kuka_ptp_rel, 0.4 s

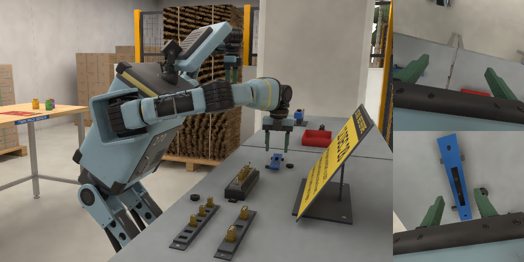R joints 136 -1 -99 65 -73 88 -30, 556 49 63, 0 0 -100, 100 7 0, 58. L joints 41 132 29 118 -34 97 -140, 303 309 289, 0 0 -100, 0 100 0, 110. Torso joints 347. Base. Camera 728 -1296 393, -34 92 -20, 94 35 1

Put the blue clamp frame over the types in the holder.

R: PTP_REL {A1 0.03, A2 -0.66, A3 -1.94, A4 -0.27, A5 0.97, A6 -1.69, A7 -0.14}
L: PTP_REL {A1 -0.02, A2 -0.14, A3 -0.12, A4 0.08, A5 -0.13, A6 -0.04, A7 -0.03}
